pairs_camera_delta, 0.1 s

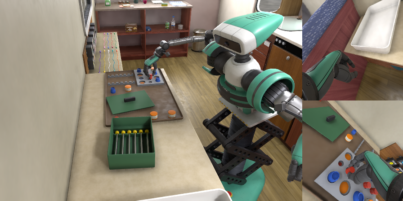R -5 -178 1624, 0 84 54, -94 18 -29, 15, tips 15 30 124, 23 60 125, 6 60 125, -10 43 56, -22 42 51. L 424 227 711, 0 84 54, 52 -46 72, 4, tips 15 -33 124, 16 -61 125, 6 -43 74, -10 -40 66, -21 -39 60. Base. Camera 779, 0 -84 -54

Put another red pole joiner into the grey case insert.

R: position x=-3 y=-1 z=+0 grip=-15 thumb thumb_x=+2 thumb_y=+12 thumb_z=-3 index index_x=-1 index_y=-8 index_z=-2 middle middle_x=+0 middle_y=-5 middle_z=-2 ring ring_x=+0 ring_y=+0 ring_z=+0 little little_x=+0 little_y=+0 little_z=+0 | L: position x=+0 y=+0 z=+0 grip=-1 thumb thumb_x=+0 thumb_y=-1 thumb_z=+0 index index_x=+0 index_y=+0 index_z=+0 middle middle_x=+0 middle_y=+0 middle_z=+0 ring ring_x=+0 ring_y=+0 ring_z=+0 little little_x=+0 little_y=+0 little_z=+0 | base forward=+0 left=+0 turn_left=+0.0
